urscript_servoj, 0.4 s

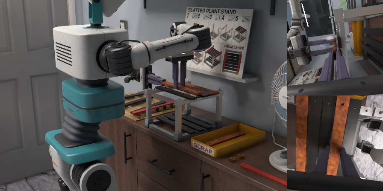R joints 99 9 -93 80 -81 91 -23, 472 8 208, 0 0 -100, -100 -7 0, 29. L joints 72 60 -105 86 11 62 -35, 464 133 200, 7 -100 0, 0 0 -100, 8. Torso joints 388. Base. Camera -528 -1361 642, 49 83 -27, 86 -51 -2
servoj([1.7314, 0.1522, -1.6171, 1.3909, -1.4066, 1.5807, -0.4018]) # right
rq_move(198) # right
servoj([1.2560, 1.0440, -1.8240, 1.4984, 0.1840, 1.0788, -0.6141]) # left
rq_move(239) # left
set_torso([0.388])
set_base([0.000, 0.000, 0.0000])

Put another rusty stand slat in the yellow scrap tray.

servoj([1.7317, 0.1529, -1.6167, 1.3949, -1.4066, 1.5803, -0.3984]) # right
rq_move(217) # right
rq_move(208) # left
set_base([0.000, 0.000, 0.0002])
